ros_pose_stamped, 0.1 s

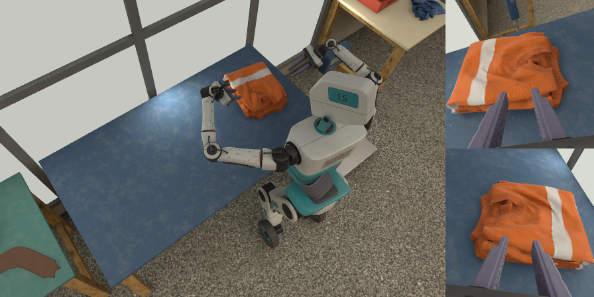R 543 -183 179, 14 74 -65, 99 -9 11, 38. L 543 186 184, 15 -74 -65, -99 -10 -12, 38. Base. Camera -452 848 1684, 42 -25 -87, -47 -88 3
right_pose: {position: {x: 0.5429, y: -0.1825, z: 0.1792}, orientation: {x: -0.656, y: -0.630, z: -0.340, w: 0.240}}
right_gripper: {position: 0.0381}
left_pose: {position: {x: 0.5427, y: 0.1858, z: 0.1836}, orientation: {x: 0.656, y: -0.629, z: 0.342, w: 0.239}}
left_gripper: {position: 0.0384}
base: {forward: 0.0000, left: 0.0000, turn_left: 0.000}

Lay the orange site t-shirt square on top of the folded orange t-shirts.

right_pose: {position: {x: 0.5317, y: -0.1790, z: 0.1745}, orientation: {x: -0.621, y: -0.659, z: -0.360, w: 0.224}}
left_pose: {position: {x: 0.5317, y: 0.1816, z: 0.1788}, orientation: {x: 0.621, y: -0.659, z: 0.362, w: 0.223}}
base: {forward: -0.0001, left: 0.0000, turn_left: 0.000}
